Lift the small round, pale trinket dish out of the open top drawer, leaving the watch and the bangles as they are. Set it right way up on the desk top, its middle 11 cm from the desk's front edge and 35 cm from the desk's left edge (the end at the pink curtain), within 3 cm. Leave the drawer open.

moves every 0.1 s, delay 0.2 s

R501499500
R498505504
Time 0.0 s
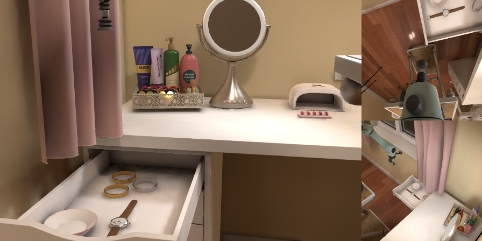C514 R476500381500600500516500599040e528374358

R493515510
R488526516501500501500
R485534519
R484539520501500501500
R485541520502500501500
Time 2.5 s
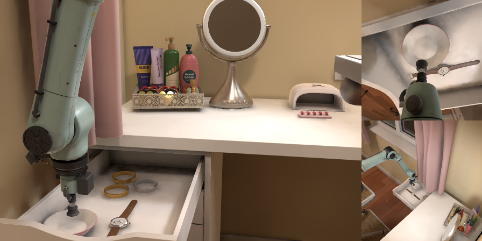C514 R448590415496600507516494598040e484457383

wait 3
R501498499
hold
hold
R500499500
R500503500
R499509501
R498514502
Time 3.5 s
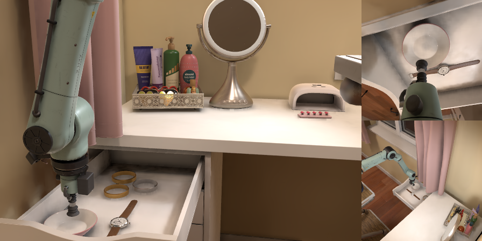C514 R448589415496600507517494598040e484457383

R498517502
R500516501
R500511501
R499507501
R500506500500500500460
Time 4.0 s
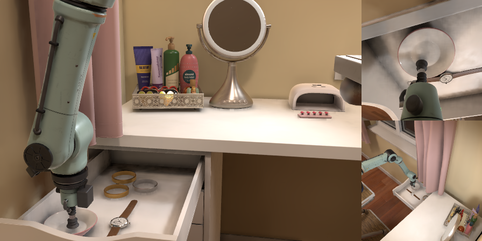C514 R448598416496600507517494598040e485465384

R500504500
R500502500
hold
hold
R501495498
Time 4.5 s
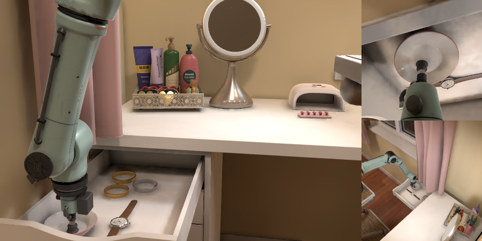C514 R447601417496600507517494598000e485469384

R503490498
R506482499
R511475499
R518469501
R526467504
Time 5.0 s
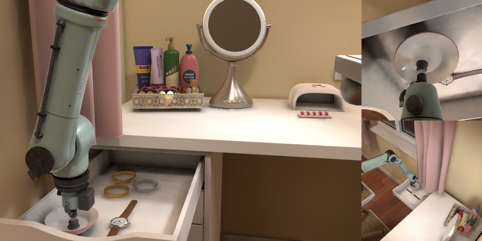C514 R448598416496600507517494598000e485465384

R532466507
R536467508499500499500
R538469508498500499500
R538471508498500499500
R532475507498500498500
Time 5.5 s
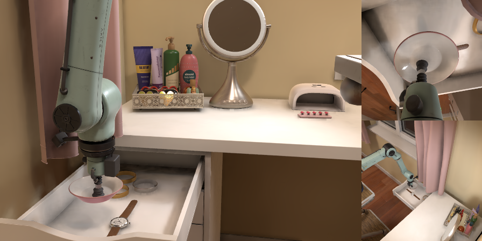C514 R461581418496600507516494598000e488443387

R525481505
R516488503
R508493501
R503496500
hold
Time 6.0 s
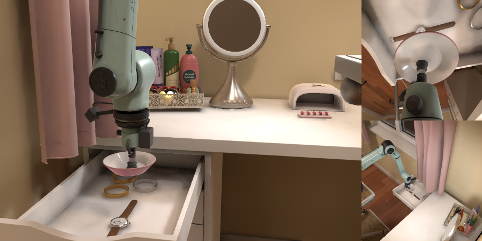C514 R479568422498600504516497599000e494430394

hold
hold
R506493509
R513486520
R519483530
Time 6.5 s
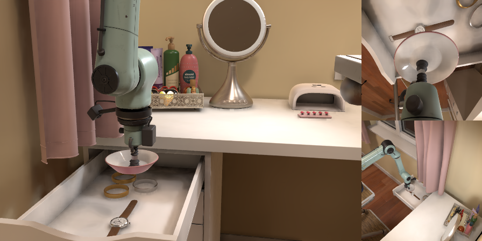C514 R479567423498600504516497599000e495429394

R523483536
R525485540
R526486542
R527488544
R528491544
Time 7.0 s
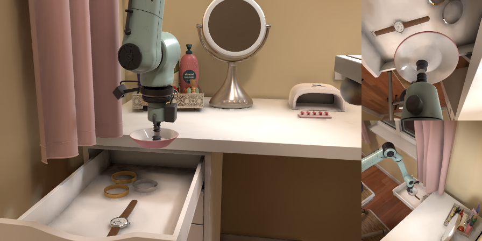C514 R491559442498600504516497599000e506422408

R527493543
R527494544
R528496544
R528498543
R527501543
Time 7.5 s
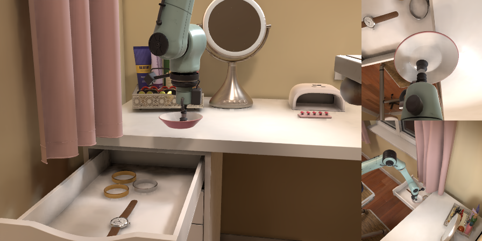C514 R505556467498600503516497599000e523421426

R526503543
R524506539
R521510533
R516513524
R511513516
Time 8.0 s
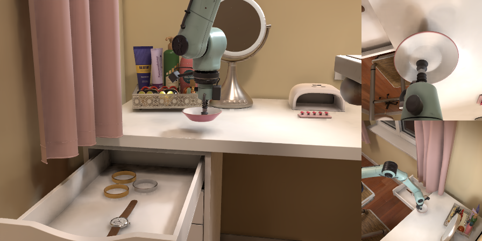C514 R519558491498600503516497599000e541429440

R507512509
R503510504
R501506501
R501503500
R501501500
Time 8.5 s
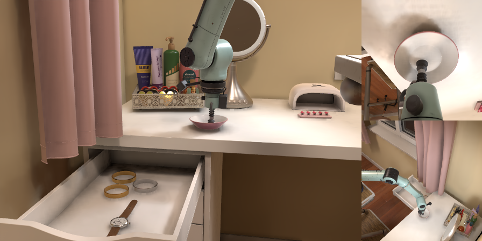C514 R523566497498600503516497599000e546439445

hold
hold
R500501499499500500530
hold
hold
hold
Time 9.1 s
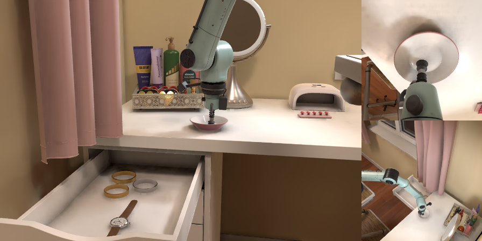C514 R523566498498600503516497599000e546439445

hold
hold
R501497499
R501494499
R501488499
R500479499499500499500
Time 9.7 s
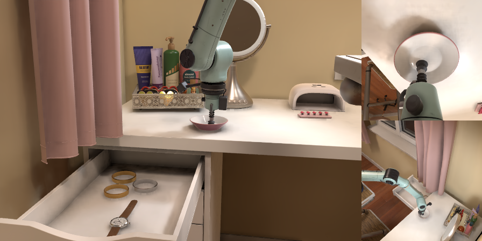C514 R523566498498600503516497599040e546439445

R500469499
R501460499499500499500
R502459499498500499500e512471494
R501465499e512477495
R500476500
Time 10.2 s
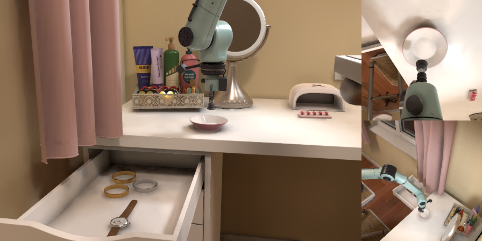C514 R523551498499600501516499599040e548429443

R501489499
hold
R500499499
hold
hold
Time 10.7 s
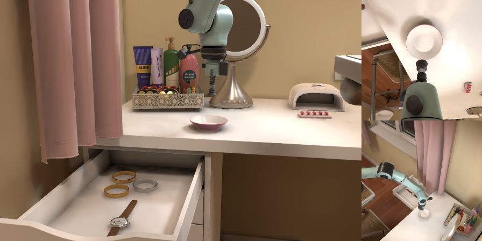C514 R523543498500600500516500599040e551422441

hold
hold
R501498499
hold
hold
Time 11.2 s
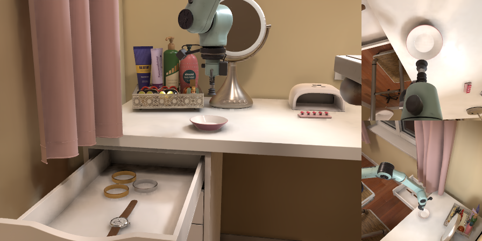C514 R523543498500600500516500599040e551422441

hold
hold
hold
hold
hold
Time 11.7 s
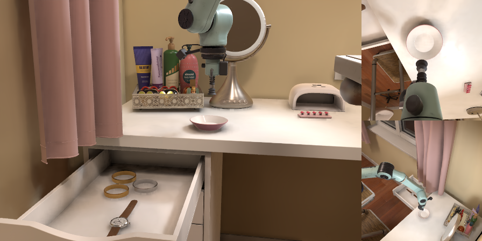C514 R523543498500600500516500599040e551422441

done
